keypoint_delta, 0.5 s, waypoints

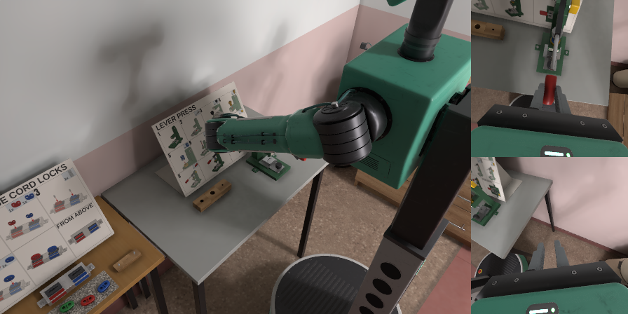R 505 875 1443, -66 74 9, 14 0 99, 21. L 246 929 1026, -35 88 33, 68 0 73, 21. Base. Camera 1081, 0 68 74, 100 -1 0

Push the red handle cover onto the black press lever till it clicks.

R500500500500500500500500500 L495499502494500494507500508 B500500500
